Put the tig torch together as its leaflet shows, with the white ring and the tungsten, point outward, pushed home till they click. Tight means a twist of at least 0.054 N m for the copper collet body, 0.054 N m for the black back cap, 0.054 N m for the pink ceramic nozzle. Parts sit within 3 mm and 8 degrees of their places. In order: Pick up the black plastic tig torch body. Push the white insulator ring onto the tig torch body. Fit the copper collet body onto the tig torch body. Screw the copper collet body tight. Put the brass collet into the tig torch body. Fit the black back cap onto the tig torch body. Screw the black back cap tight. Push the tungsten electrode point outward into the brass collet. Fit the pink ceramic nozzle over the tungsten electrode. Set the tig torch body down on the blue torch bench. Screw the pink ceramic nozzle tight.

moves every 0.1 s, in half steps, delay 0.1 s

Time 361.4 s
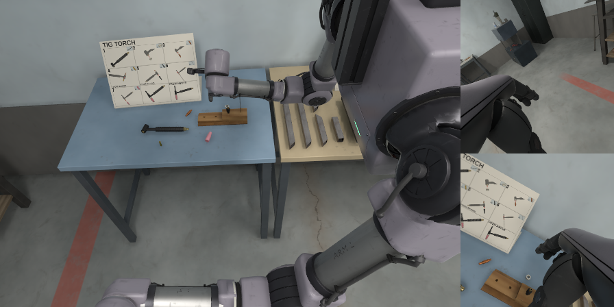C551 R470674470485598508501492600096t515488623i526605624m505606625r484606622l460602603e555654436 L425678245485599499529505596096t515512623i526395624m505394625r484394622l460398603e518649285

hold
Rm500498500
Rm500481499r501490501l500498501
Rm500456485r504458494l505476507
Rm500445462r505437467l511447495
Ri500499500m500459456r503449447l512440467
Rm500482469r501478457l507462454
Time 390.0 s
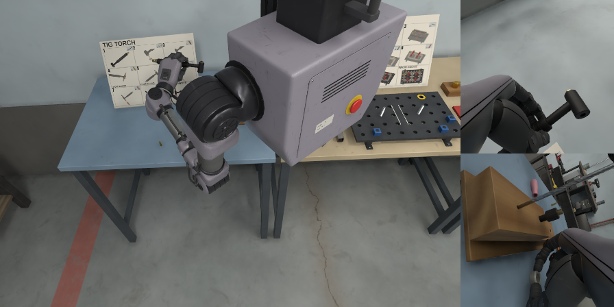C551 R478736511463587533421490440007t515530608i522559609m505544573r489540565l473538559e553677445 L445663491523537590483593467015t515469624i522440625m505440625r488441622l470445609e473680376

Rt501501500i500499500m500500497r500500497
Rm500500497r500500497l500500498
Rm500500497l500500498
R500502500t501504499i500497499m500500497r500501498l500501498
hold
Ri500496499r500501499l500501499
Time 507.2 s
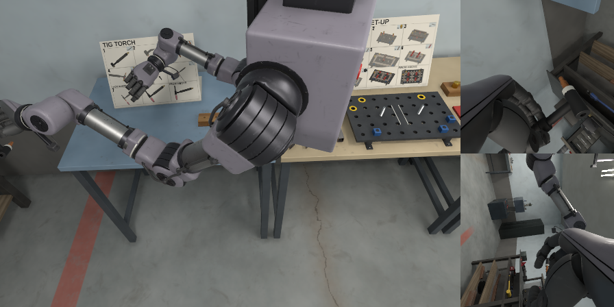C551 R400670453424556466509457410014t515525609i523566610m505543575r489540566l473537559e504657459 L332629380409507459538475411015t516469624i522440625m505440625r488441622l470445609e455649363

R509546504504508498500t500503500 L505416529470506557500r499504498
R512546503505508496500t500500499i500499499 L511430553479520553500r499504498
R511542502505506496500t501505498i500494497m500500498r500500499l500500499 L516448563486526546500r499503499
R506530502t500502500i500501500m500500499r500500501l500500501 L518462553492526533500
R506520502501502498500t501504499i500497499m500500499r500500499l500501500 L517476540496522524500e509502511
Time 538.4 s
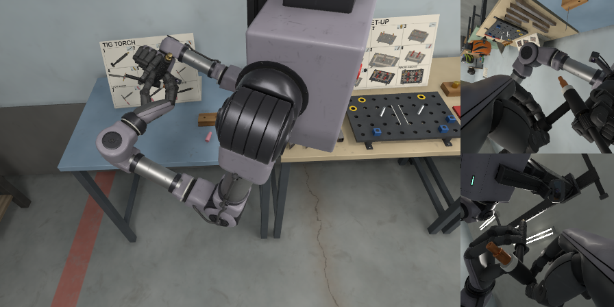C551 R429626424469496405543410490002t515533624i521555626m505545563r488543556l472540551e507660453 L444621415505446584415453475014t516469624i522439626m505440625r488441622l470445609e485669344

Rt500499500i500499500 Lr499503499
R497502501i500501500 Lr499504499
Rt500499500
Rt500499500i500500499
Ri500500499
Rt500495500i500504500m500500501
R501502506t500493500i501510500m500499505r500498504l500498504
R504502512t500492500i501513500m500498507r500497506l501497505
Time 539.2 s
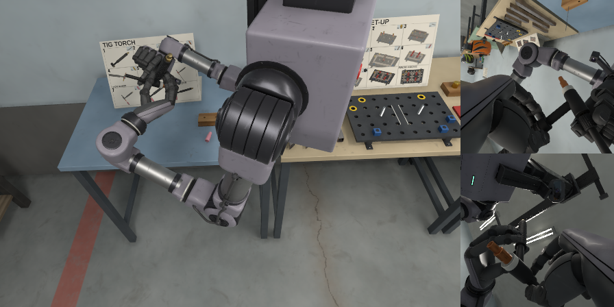C551 R429626424469496405543410490007t515530625i522559626m505545563r488543556l472540551e506660453 L443621415505446584415453475015t516469624i522440626m505440625r488441622l470445609e485669344

R507500519t501496500i501508500m500499507r500497507l501498506
R510500528t500499500i500502500m500500506r500499506l500499504
R512502539l500500503
R513502542l500500502 Lr499504499
R511500538 Lr499504499
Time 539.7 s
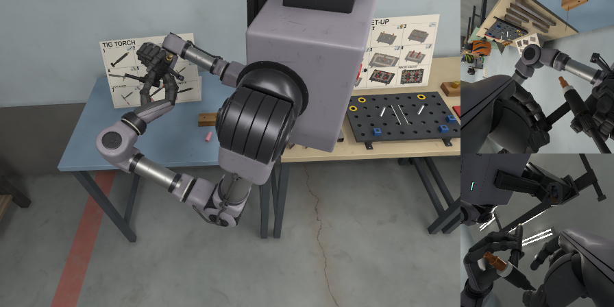C551 R431627430469496405543410490018t515523625i522569626m505543573r489540565l473538558e508659459 L444621415505446584415453475015t515469624i522440626m505440625r488441622l470445609e485669344

R508500524m500500501 Lr499504498
Lr499505498
R501500503 Lr499504498
R500500500r500500501 Lr499504499
R500500500 Lr499504499
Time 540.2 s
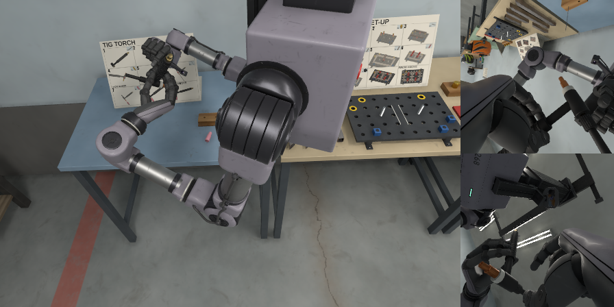C551 R433627436469496405543410490017t515524625i522569626m505543574r489540565l473538559e510658463 L444621415505446584415453475015t516469624i522440626m505440625r488441621l470445609e485669344

Rt500499500i500502501m500500501 Lr499503499
Rt500492501i501511502m500501511 Lr499504499
Rt500479502i502524502m500515535 Lr499504499
Rt500470499i503527499m500537546 Lr499504499
Rt501473497i502524496m500557537 Lr499504498
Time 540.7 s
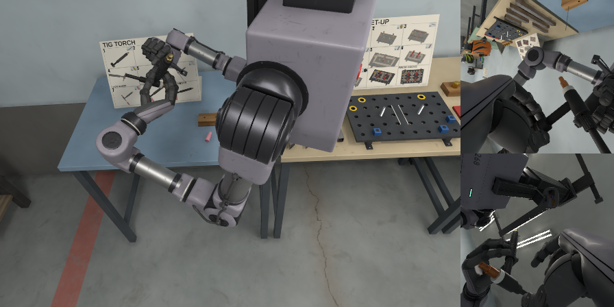C551 R433627436469496405543410490033t515515626i524581628m505544589r489540566l473538559e510658463 L444621415505446584415453475015t515469624i522440626m505440625r488441622l470445609e485669344

Rm500542517 Lr499505498
Rm500527502 Lr499504499
Rm500512499 Lr499503499
Lr499504499
Lr499504498
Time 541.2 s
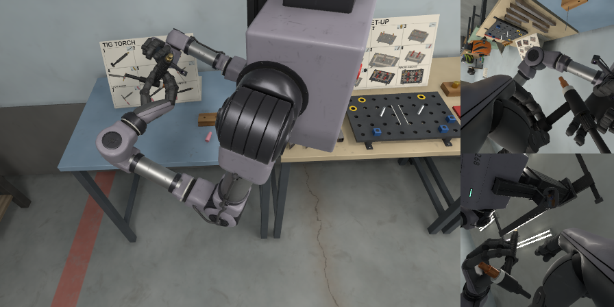C551 R433627436469496405543410490096t515488623i526602626m505603626r489540566l473538559e510658463 L444621415505446584415453475015t515469624i522440626m505440625r488441622l470445609e485669344

Lr499504499
R492506502506506499500t500507501i500499500m500496500 L494506506499496502500r499504499
R477516506513516502500t500511501i500495500m500493500 L483520515497488505500r499504499
R461524515524526504500t499513501i499493500m500490500 L473538523492482509500r499504498
R450530522532534507500t499512500i500495498m500490500 L465550527490478512500r499504498
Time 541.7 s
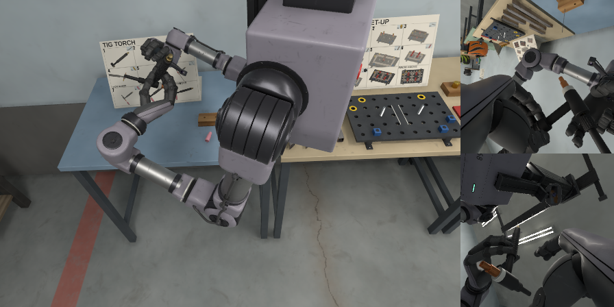C551 R430629437464500407542411483090t516494624i525597627m505602625r489540566l473538559e510658464 L442623417503447585417451472015t515469624i522440626m505440625r488441622l470445609e486669344

R442538534539540509500t500511500i500497498m500489500 L460562528486476517500r499504499
R438544547547546512500t500511500i500496499m500489500 L457574529483472522500r499503499
R437548559552546515500t500511500i499494500m500489500 L452582529481472526500r499503499
R438558565557544516500t500511500i499491500m500489500 L449588526477474528500r499504499
R443568568561538516500t500510500i499490500m500489500 L446590524476476530500r499504499
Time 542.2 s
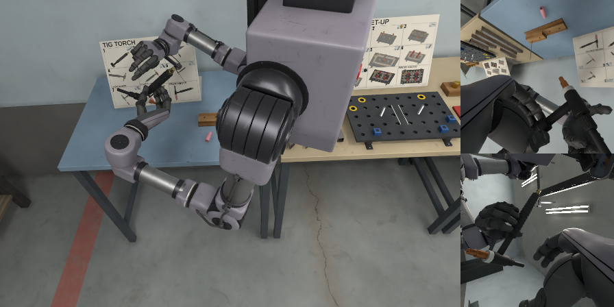C551 R413641448431527433535431436060t515512624i524589626m505585625r489540566l473538559e509655469 L430642425491458590436433463015t515469624i522440626m505440625r488440622l470445609e487669342

R453578567567530515500t500509500i499489500m500489500 L444592523475478534500r499504499
R463590564572522511500t500509500i499489500m500489500 L441592528473484537500t504463483r499504499
R471598558572514507500t500509500i499489500m500489500 L440590530472488539500r499504499
R479590551571504501500t500503500i499489500m500495500 L437582533472494542500r499504498
R483578544575494495500t500503500i499494500m500496500 L436584539467500546500r499505498
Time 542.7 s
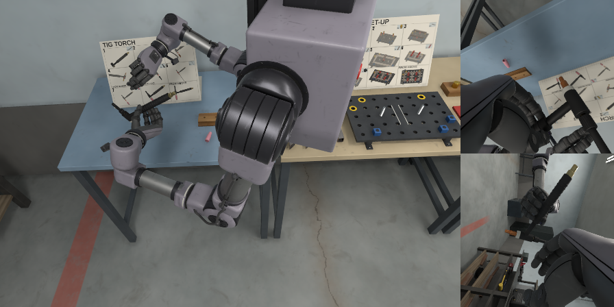C551 R400664468414545475521487403028t515527625i523572626m505568626r489540566l473538559e505654468 L414667433486476596468409472015t515469624i522440626m505440625r488441622l470445609e484668344

R478544533572484490500t500500499i500499500 L438574550466508545500r499504499
R471506519566476484500t500507499i500498499m500496499r500500499l500500499 L440566561462518542500r499503499
R467466507560470478500t500501500i500498500m500499500l500500501 L449548570462526535500r499504499
R466432494555468474500t500503499i500496499m500498499l500500501 L460520575463534523500r499504498
R474420488546472473500t500498500i500499500m500501500l500500501 L473494566466534511500r499504499
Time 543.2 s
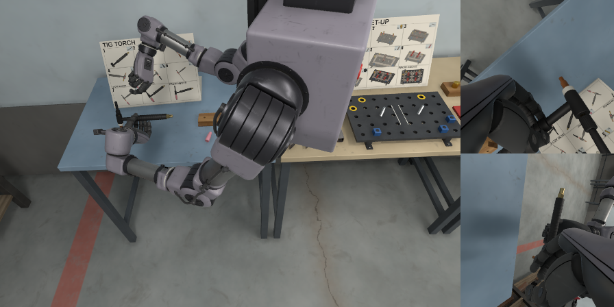C551 R394672477422562495540543419017t515532624i522565625m505563625r489540566l473538559e487644458 L400688447504503600506400503015t515469624i522440626m505440625r488440622l470445609e468660357

R484424485535476475500r500500501 L487478552470532502500r499504499
R489454483524484482500t500498501 L499476535477524499500r499504499
R491496485 L502476526481518500500r499504498
R495518489503498495500 L504486512488512500500r499504498
R496512495 L501492506r499504499
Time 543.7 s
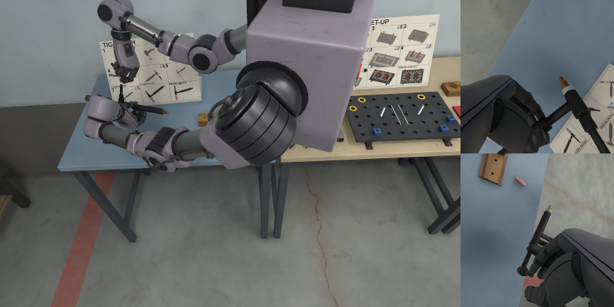C551 R390659474434575501561554443019t515530624i522564625m505564625r489540566l473538560e473628450 L397685460529528592515404524015t515469624i522440626m505440625r488441622l470445609e450641370

Lr499503499
Lr499503499
Lr499504499
R500504500 Lr499504499
R499510497 Lr499504499
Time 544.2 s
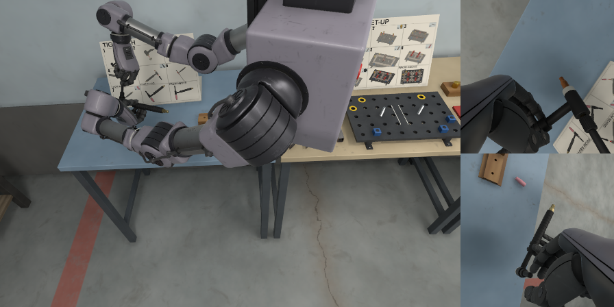C551 R389661473435576501562554443019t515530624i522564625m505564625r489540566l473538560e472627449 L398685461531529590515405526015t515469624i522440626m505440625r488440622l470445609e449639371

R498520496 Lr499504499
R496528495499500502500 Lr499504499
R496528495 Lt505463482r499504499
R496526495 Lr499505498
R496520495501502503500 Lr499505498
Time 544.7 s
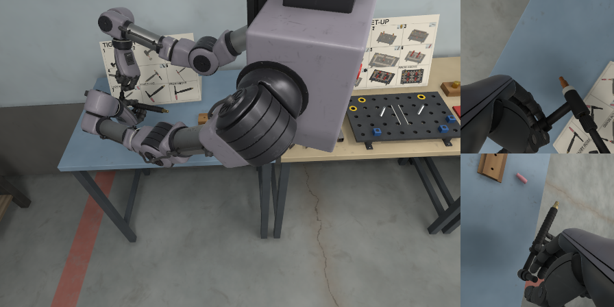C551 R389666472434575501562554443019t515530624i522564625m505564625r489540566l473538560e473629449 L398685461531529591515405526015t515469624i522440626m505440625r488440622l470445609e449639371

R499516497 Lr499504498
R500510500500500500500 Lr499504499
Lr499503499
Lr499503499
Lr499504499
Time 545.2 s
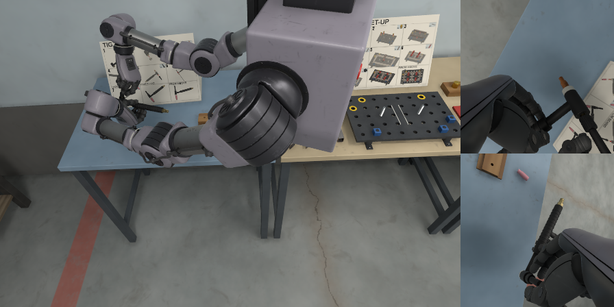C551 R388670471434575501561555443019t515530624i522564625m505564625r489540566l473538560e473630448 L397685461531529591515405526015t515469624i522440626m505440625r488440622l470445609e449639371

Lr499504499
Rt500504500i500497500m500497500 Lr499504499
Rt500505500i500496500m500496500 Lr499504499
Rt500505500i500496500m500496500 Lr499504499
Rt500505500i500495500m500495500 Lr499504498
Rt500501500i500495500m500495500 Lr499505498
Rt500499500i500495500m500495500 Lr499504498
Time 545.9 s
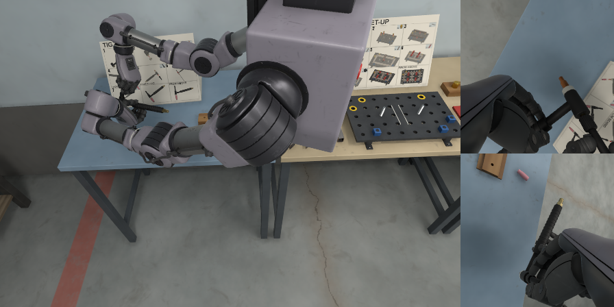C551 R388670471434575501561555443010t515534625i522559625m505559625r489540566l473538560e473630448 L398685461531529591515405526015t515469624i522440626m505440625r488440622l470445609e449639371

Ri500495500m500501500 Lr499504499
R498500499i500495500 Lr499503499
Rt500506498i500499499m500497498r500500499l500500499 Lr499503499
Rt501510497i500498498m500494498r500500497l500500498 Lr499504499
Rt501508498i500500499m500495499l500500497 Lr499504499
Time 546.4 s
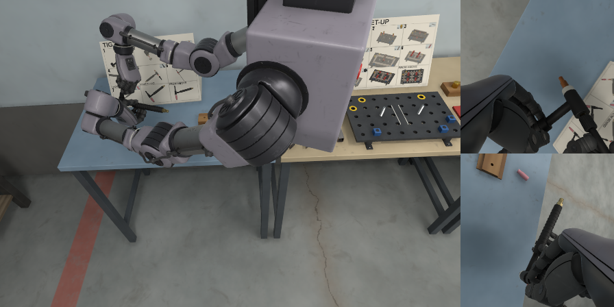C551 R388670471434575501561555443007t515534625i521553626m505558625r489540566l473538560e473630448 L397685461531529591515405526015t515469624i522440626m505440625r488440622l470445609e449639371

Ri500499499m500494498r500500497 L500500500r499504499
R500500500500502500500t500508498i500498499r500500497l500500498 Lr499504498
R500500500498506499500i500497499m500493497r500500497l500500498 Lr499505498
R498500499495514497500r500500497l500500498 Lr499504499
R498500499492524494500i500498500r500500497l500500498 Lr499504499
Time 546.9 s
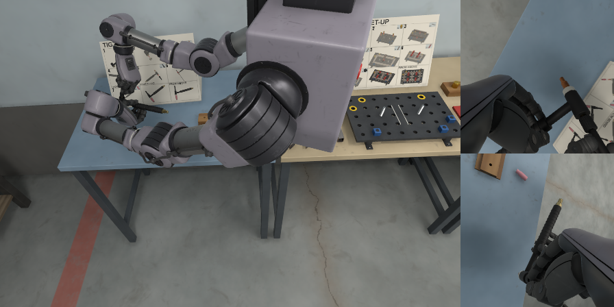C551 R388670471434575502560554441004t516536624i521553624m505558626r489540561l473538556e473630448 L397685461531529591515405525015t515469624i522440626m505440625r488440621l470445609e449639371

R497498498489538491500i500499500l500500498 Lr499504499
R495498497484554485500r500501498l500501498 Lr499504498
R493498496477572480500 Lr499504499
R494496498473588475500 Lr499504499
R492496497468598472500m500492497r500501498l500501498 Lr499503499
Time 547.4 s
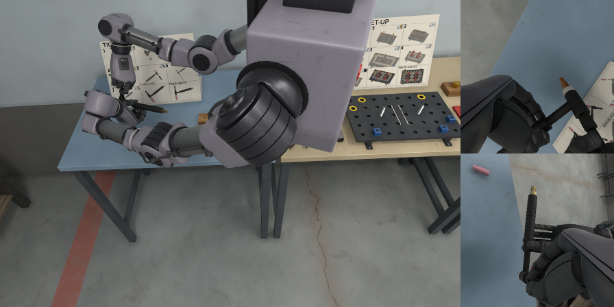C551 R388670471449584516534537414004t516536624i521552625m505558626r488541558l473538553e472627450 L397685461531529591515404525015t515469624i522439626m505440625r488440621l470445609e449639371

R489496498468602472500 Lr499504499
R490496501469602470500t499508497i500498499m500491496r500501499 Lr499504499
R491498503467602471500t499507498m500492496r500501499l500501499 Lr499503499
R491498506468602472500t499508498m500491496 Lr499504499
R493498507469602470500t500509497i500498499m500491495r500501500 Lr499503499
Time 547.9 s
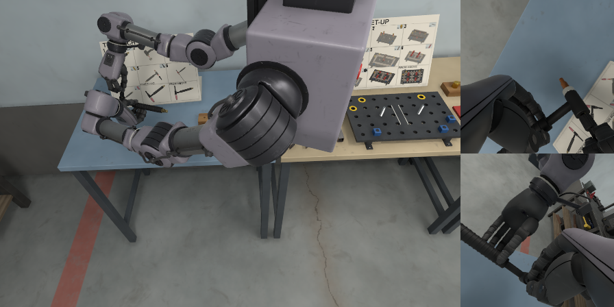C551 R387670471494599516450510414003t515537624i521552624m505558626r488542556l472540551e471625452 L397684461531529591515404525015t516469624i522439626m505440625r488441622l470445609e449639371

R494500508468602469500t500511496i500497499m500490495 L499500497497500501500
R496500509468602472500i500498499 L498500499r499503499
R497500508468602472500
R500502507468602469500 Lr499503499
R502502508466602468500 Lr499503499
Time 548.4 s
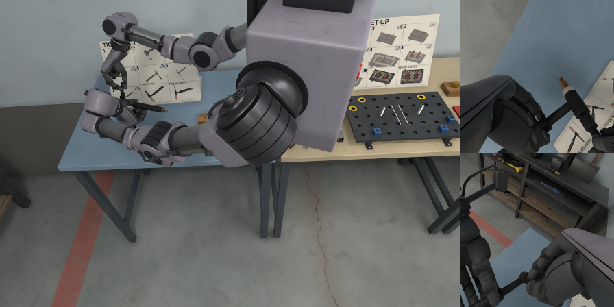C551 R387670471518595475402516489003t515537624i521552624m505558626r488543556l472540551e473628453 L398685461531530590515405526014t516469624i522440626m505440625r488441621l470445609e449638371

R502502508468600469500 Lr499503499
R506504506468600469500 Lr499503499
R507504504466602468500 Lr499503499
R508504503466602468500t499506498i500500501m500490495 Lr499503499
R508504503468600469500 Lm500512495r499503499
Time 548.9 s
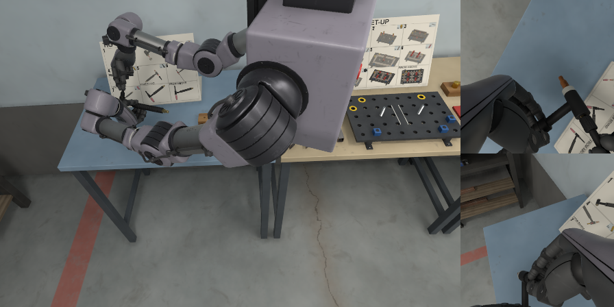C551 R387670472498577436440550563003t515537624i521552624m505558626r488543556l472540551e476632451 L398685460531531590515405527014t515469624i522440625m505440625r488441621l470445609e449639371

R509504501467600471500i500499500 Li498523490r499503499
R510504499465602470500 Lr499503499
R508502496465600470500 Lm500512494r499504499
R507502493466602468500t500508498 Lr499504499
R506500492467598471500t500510497m500490495 Lr499504499
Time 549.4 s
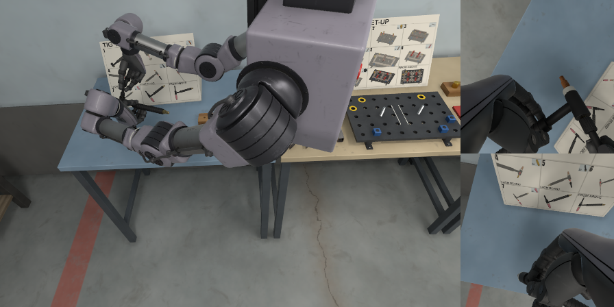C551 R387670472452563438525577559004t515536624i521552624m505557625r488543556l472540551e476634449 L398685460531530590516405527015t515469624i522440625m505440625r488440622l470445609e449639371

R504500493470592473500t500511496i500499499 Lm500513494r499505498
R503500495475576476500 Lr499505498
R502500494481562482500t500511497 Lt506463482r499505498
R499500497488540490500 Lr499504499
Lr499504499
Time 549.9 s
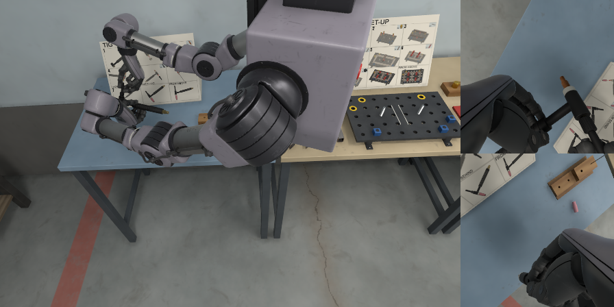C551 R388670472430565471568573499003t515536624i521551624m505557625r488543556l472540551e475632447 L397685461531530590516405526015t515469624i522440625m505439625r488440622l470445609e449639371

R499500502497504501500 Lr499504499
Lr499505498
Lr499505498
R498502499503496502500t500506498i500500501m500495498 Lr499505498
R497500501502492504500t499500500i500499500m500499500 Lt507463482r499504499
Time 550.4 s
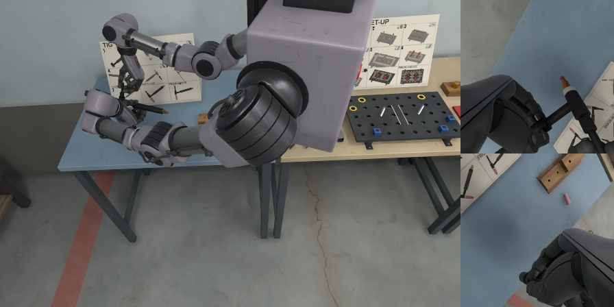C551 R388670472429566474570571491003t515536624i521552624m505557625r488543556l472540551e475632448 L397685461531530590515405526015t515469624i522440625m505439625r488440622l470445609e449639371

R499500502504488505500t500499500i500501500m500501500 Lr499504499
R499500502509478508500 Lr499504499
R499502502513464513500t500499500i500502500m500502500 Lr499504499
R498502503516448515500i500502500m500502500 Lr499505498
R496500507523430520500t499498500i500504500m500503500 Lr499505498
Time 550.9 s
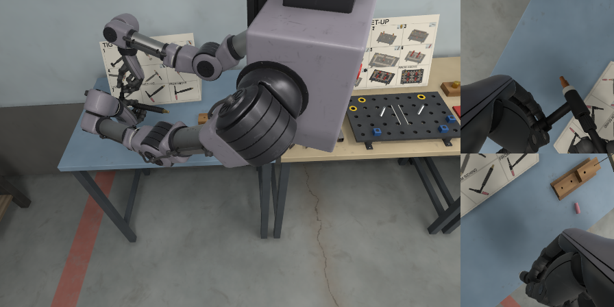C551 R388670472431563465565576510007t515534624i521553624m505559625r488543556l472540551e475633447 L398685461531530590515405526015t515469624i522440626m505439625r488440622l470445609e449639371

R493500507528412526500t499498500 Lr499505498
R494500506531402530500t499498499 Lr499504499
R492498504533400529500 Lr499503499
R492498502535398530500t501500500 Li498524489r499503499
R491496499532398531500t501501500i500499500 Lr499503499
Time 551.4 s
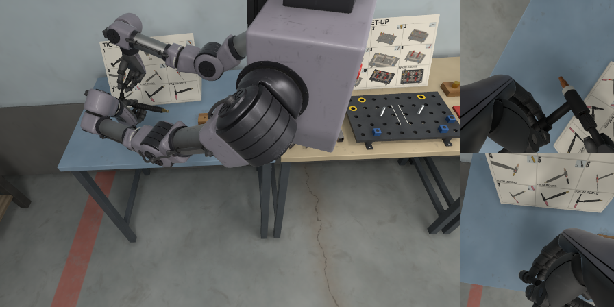C551 R387670472460564434512575565013t514531624i521557624m505561625r488543556l472540551e476633449 L398685461531530590515405526015t516469624i522439626m505440625r488441621l470445609e449639371

R491496499532398531500 Lr499503499
R492496497532400531500t500501500 Lt505463482r499503499
R493496496532400531500i500498499 Lr499503499
R494496494532398531500 Lr499503499
R496496492533398529500i500498499 Lr499503499
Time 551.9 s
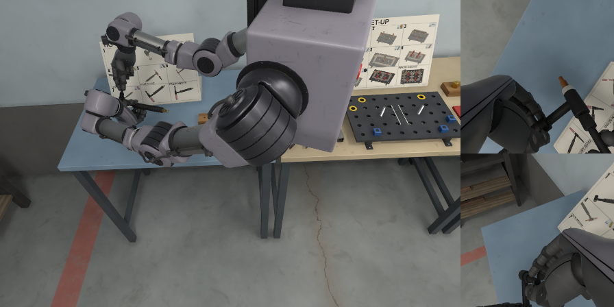C551 R387670472505580440429545554012t515532624i521557624m505562625r488543556l472540551e475631452 L397685460531530590515405526015t516469624i522439626m505440625r488440621l470445609e449639371

R497496491533398529500 Lr499503499
R499498490532398531500 Lr499504499
R503498492532400531500i500498500 Lr499503499
R506498492532396531500 Lr499503499
R506500492532398528500 Lr499503499
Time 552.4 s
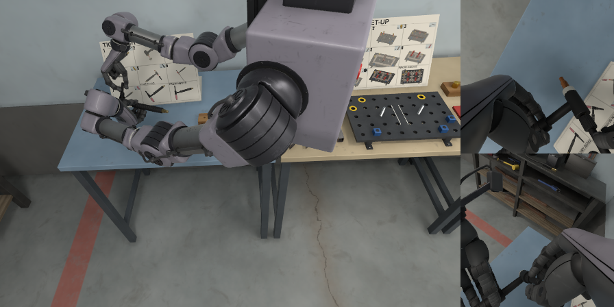C551 R387670471518597484404513475011t515532624i521556624m505562625r488543556l472540551e473627453 L397685461531530590515405526015t516469624i522439626m505440625r488440621l470445609e449639371

R506500494533396529500 Lr499503499
R506500494533400529500 Lr499503499
R507500497532398531500i500501500 Lr499503499
R508502498532396528500 Lr499503499
R509504501532400528500 Lr499503499
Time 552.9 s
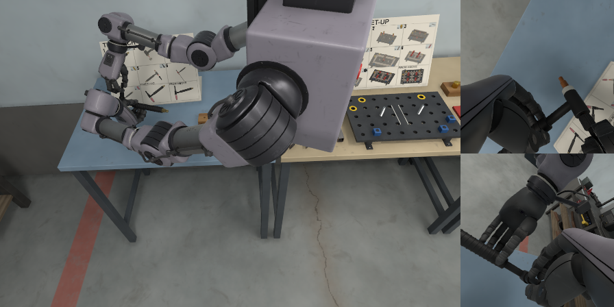C551 R387670471486597520464513408011t515532624i521555624m505562625r488543556l472540551e472626452 L397685461531530590515405527015t516469624i522439626m505440625r488440621l470445609e449639371

R508504503533398529500 Lr499503499
R509504504532400528500 Lr499503499
R507502504528408526500i500504501r500498504l500499503 Lr499503499
R503502507526420522500 Lr499503499
R502504504521440516500l500499503 Lr499503499
